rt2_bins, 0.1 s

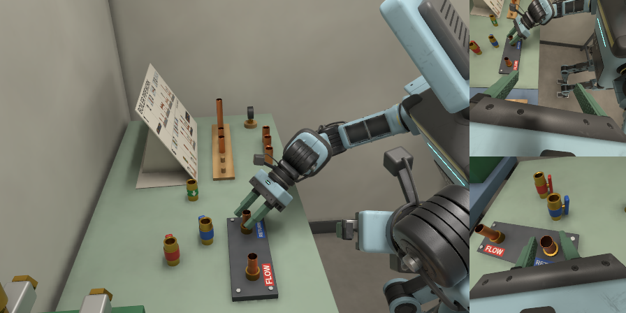R 616 -45 60, 70 36 -62, 45 -89 -1, 44. L 418 288 309, -8 -74 -66, -99 10 0, 110. Base. Camera 620 707 698, 2 -86 -52, -100 0 -3

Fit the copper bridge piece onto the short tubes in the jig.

0 121 123 135 128 128 127 153 128 128 128 128 128 128 0 128 128 128
